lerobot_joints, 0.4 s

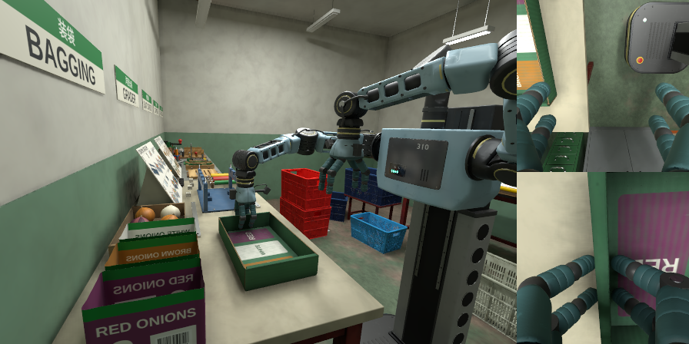R joints 95 18 -113 48 108 -78 -64, 619 -189 826, -1 0 -100, 0 100 0, 13, tips 19 -13 130, 19 16 129, -19 17 129, -19 -11 129. L joints 135 18 -114 104 131 -76 71, 391 21 999, 0 0 -100, -100 0 0, 98, tips 19 57 131, 19 -57 131, -19 -57 131, -19 57 132. Torso joints 605. Base. Camera 818 548 1158, -31 -93 -19, -95 31 3
{"right_j1.pos": 94.8, "right_j2.pos": 18.3, "right_j3.pos": -112.8, "right_j4.pos": 47.7, "right_j5.pos": 107.9, "right_j6.pos": -77.8, "right_j7.pos": -63.7, "right_grip.pos": 12, "right_thumb_x.pos": 18.8, "right_thumb_y.pos": -13.5, "right_thumb_z.pos": 129.7, "right_index_x.pos": 18.6, "right_index_y.pos": 15.6, "right_index_z.pos": 129.5, "right_middle_x.pos": -18.6, "right_middle_y.pos": 16.8, "right_middle_z.pos": 129.5, "right_ring_x.pos": -18.6, "right_ring_y.pos": -11.4, "right_ring_z.pos": 129.3, "left_j1.pos": 135.0, "left_j2.pos": 18.4, "left_j3.pos": -114.0, "left_j4.pos": 103.5, "left_j5.pos": 130.5, "left_j6.pos": -75.9, "left_j7.pos": 70.8, "left_grip.pos": 88, "left_thumb_x.pos": 18.8, "left_thumb_y.pos": 57.2, "left_thumb_z.pos": 131.2, "left_index_x.pos": 18.6, "left_index_y.pos": -57.2, "left_index_z.pos": 131.1, "left_middle_x.pos": -18.6, "left_middle_y.pos": -57.1, "left_middle_z.pos": 131.1, "left_ring_x.pos": -18.6, "left_ring_y.pos": 56.6, "left_ring_z.pos": 131.6, "t1.pos": 605.4, "forward.pos": 0.0, "left.pos": 0.0, "turn_left.pos": 0.0}

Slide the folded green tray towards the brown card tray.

{"right_j1.pos": 100.1, "right_j2.pos": 18.3, "right_j3.pos": -111.7, "right_j4.pos": 47.6, "right_j5.pos": 106.3, "right_j6.pos": -84.7, "right_j7.pos": -63.6, "right_grip.pos": 28, "right_thumb_x.pos": 18.8, "right_thumb_y.pos": -23.8, "right_thumb_z.pos": 131.1, "right_index_x.pos": 18.6, "right_index_y.pos": 23.8, "right_index_z.pos": 130.4, "right_middle_x.pos": -18.6, "right_middle_y.pos": 23.7, "right_middle_z.pos": 130.9, "right_ring_x.pos": -18.6, "right_ring_y.pos": -23.9, "right_ring_z.pos": 131.0, "left_j1.pos": 134.9, "left_j2.pos": 18.3, "left_j3.pos": -114.0, "left_j4.pos": 103.4, "left_j5.pos": 130.5, "left_j6.pos": -75.9, "left_j7.pos": 70.8, "left_grip.pos": 88, "left_thumb_x.pos": 18.8, "left_thumb_y.pos": 57.4, "left_thumb_z.pos": 131.1, "left_index_x.pos": 18.6, "left_index_y.pos": -57.6, "left_index_z.pos": 131.5, "left_middle_x.pos": -18.6, "left_middle_y.pos": -57.3, "left_middle_z.pos": 131.5, "left_ring_x.pos": -18.6, "left_ring_y.pos": 57.0, "left_ring_z.pos": 131.5, "t1.pos": 605.3, "forward.pos": -0.1, "left.pos": 0.0, "turn_left.pos": 0.0}
